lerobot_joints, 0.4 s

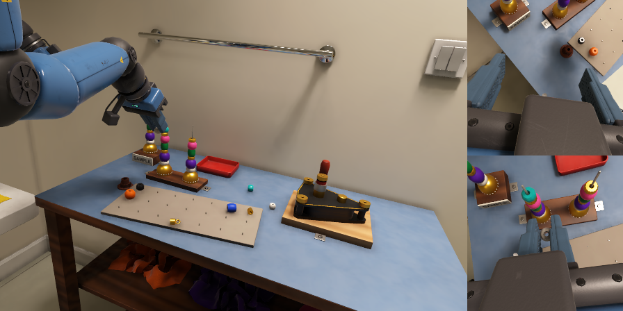R joints -22 -3 101 -14 -60 22, 536 -82 179, 64 3 -77, 5 -100 0, 16. L joints 1 -11 119 28 -80 -43, 464 120 239, 45 -45 -77, -70 -71 0, 94. Torso joints 823. Camera -67 -547 399, 86 35 -36, 41 -91 10
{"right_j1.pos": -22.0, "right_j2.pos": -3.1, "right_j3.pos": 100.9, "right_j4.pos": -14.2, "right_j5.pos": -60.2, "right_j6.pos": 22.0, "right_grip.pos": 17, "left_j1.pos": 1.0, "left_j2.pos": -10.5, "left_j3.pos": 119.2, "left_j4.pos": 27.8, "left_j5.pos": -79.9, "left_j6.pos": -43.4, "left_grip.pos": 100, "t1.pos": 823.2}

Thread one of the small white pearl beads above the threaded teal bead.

{"right_j1.pos": -21.8, "right_j2.pos": 6.4, "right_j3.pos": 96.4, "right_j4.pos": -13.4, "right_j5.pos": -64.8, "right_j6.pos": 20.4, "right_grip.pos": 0, "left_j1.pos": 1.0, "left_j2.pos": -10.6, "left_j3.pos": 119.4, "left_j4.pos": 27.8, "left_j5.pos": -79.9, "left_j6.pos": -43.4, "left_grip.pos": 100, "t1.pos": 823.1}
